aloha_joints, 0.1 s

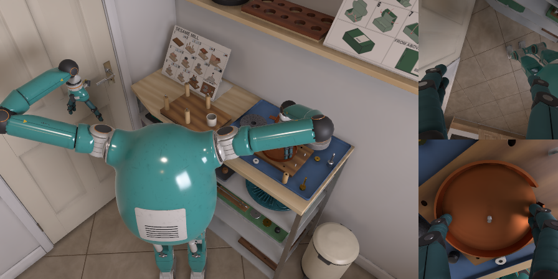R joints 82 119 -98 121 -83 62 -6, 269 -502 36, -1 0 -100, -93 -37 1, 126, tips 0 -70 147, 12 73 146, -12 75 146. L joints 80 121 -49 131 -57 94 -74, 251 378 239, 0 -1 -100, -35 -94 1, 126, tips 0 75 145, 12 -74 147, -12 -74 147. Torso joints 481. Base. Camera -796 -186 1198, 69 2 -73, 2 -100 0
[1.392, 2.114, -0.859, 2.293, -0.993, 1.635, -1.297, 1.00, 0.000, 0.075, 0.145, 0.012, -0.074, 0.147, -0.012, -0.074, 0.147, 1.425, 2.070, -1.716, 2.106, -1.440, 1.077, -0.107, 1.00, 0.000, -0.070, 0.147, 0.012, 0.073, 0.146, -0.012, 0.075, 0.146, 0.481, 0.000, 0.000, 0.000]

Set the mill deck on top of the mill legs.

[1.392, 2.113, -0.859, 2.293, -0.993, 1.636, -1.296, 1.00, 0.000, 0.075, 0.145, 0.012, -0.074, 0.147, -0.012, -0.074, 0.147, 1.426, 2.068, -1.713, 2.104, -1.440, 1.085, -0.105, 1.00, 0.000, -0.100, 0.131, 0.012, 0.093, 0.136, -0.012, 0.094, 0.136, 0.480, 0.000, 0.000, 0.000]
